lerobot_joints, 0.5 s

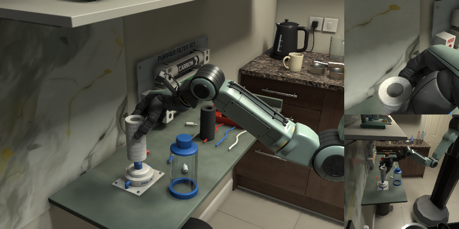R joints 6 21 101 -18 -73 74, 763 -112 193, 60 23 -77, 36 -93 0, 48, tips 19 19 149, 30 86 150, 8 86 150, -13 51 68. Torso joints 759. Camera 511 745 646, 16 -89 -42, -98 -17 0
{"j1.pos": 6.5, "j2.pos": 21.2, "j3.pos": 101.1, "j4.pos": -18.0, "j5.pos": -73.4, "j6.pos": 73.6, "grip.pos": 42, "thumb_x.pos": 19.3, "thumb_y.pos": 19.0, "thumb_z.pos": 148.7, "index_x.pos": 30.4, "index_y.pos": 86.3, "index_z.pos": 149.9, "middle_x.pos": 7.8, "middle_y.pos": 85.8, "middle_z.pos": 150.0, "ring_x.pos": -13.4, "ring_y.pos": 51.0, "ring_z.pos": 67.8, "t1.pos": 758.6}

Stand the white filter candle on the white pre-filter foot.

{"j1.pos": 9.1, "j2.pos": 21.4, "j3.pos": 98.1, "j4.pos": -16.0, "j5.pos": -70.0, "j6.pos": 71.9, "grip.pos": 29, "thumb_x.pos": 20.5, "thumb_y.pos": 36.4, "thumb_z.pos": 145.8, "index_x.pos": 29.5, "index_y.pos": 77.2, "index_z.pos": 148.1, "middle_x.pos": 7.5, "middle_y.pos": 77.8, "middle_z.pos": 147.9, "ring_x.pos": -13.4, "ring_y.pos": 51.0, "ring_z.pos": 67.7, "t1.pos": 758.7}
